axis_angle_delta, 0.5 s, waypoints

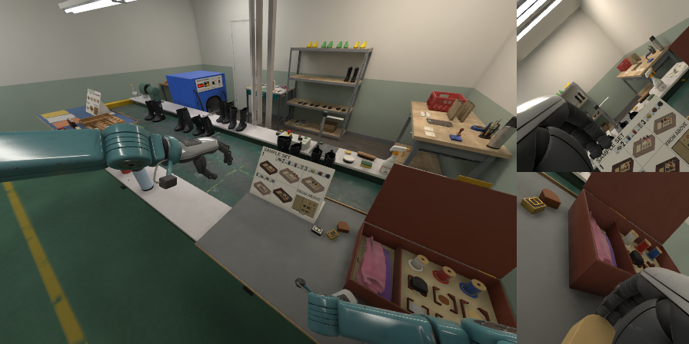R 275 -246 86, 2 -5 -100, 36 -93 5, 48, tips 15 16 124, 21 78 125, 4 80 125. L 500 109 474, 31 -28 -91, -66 62 -42, 41, tips 15 -19 124, 21 -75 125, 4 -75 125. Base. Head 0 37. Camera 102 0 762, 80 0 -60, 0 -100 0

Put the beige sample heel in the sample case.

right position: -1.4 -7.1 4.7; rotation: 0.02 0.05 1.00 8.4; gripper: 3.4; thumb: 0.0 1.6 -0.3; index: 0.0 -1.0 -0.1; middle: 0.0 -0.6 -0.1
left position: 0.0 0.0 0.0; gripper: 4.2; thumb: 0.0 -0.1 0.0; index: 0.0 0.1 0.0; middle: 0.0 0.0 0.0
base: 0.0 0.0 0.0
head: 0.1 0.0
